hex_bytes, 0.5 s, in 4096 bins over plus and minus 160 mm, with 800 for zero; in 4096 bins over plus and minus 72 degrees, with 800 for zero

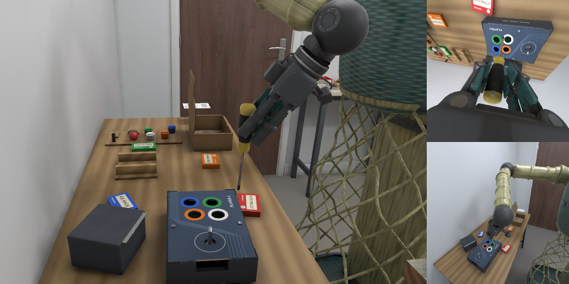R 87 223 620, -52 84 19, -16 12 -98, 32. Base. Camera 495, 1 38 92, 100 -3 0

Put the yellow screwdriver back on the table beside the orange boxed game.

7A326696D83473822FFF5800800800
